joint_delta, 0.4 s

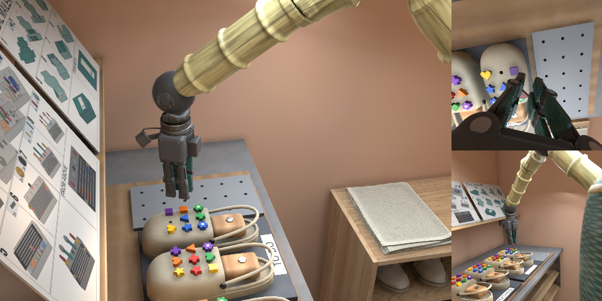R joints 138 -2 -13 91 13 -49 -5, 813 -320 148, 0 0 -100, -21 -98 0, 18. Torso joints 605. Camera 657 692 870, 4 -85 -52, -100 -5 0

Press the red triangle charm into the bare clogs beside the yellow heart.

R474466514464526488563494
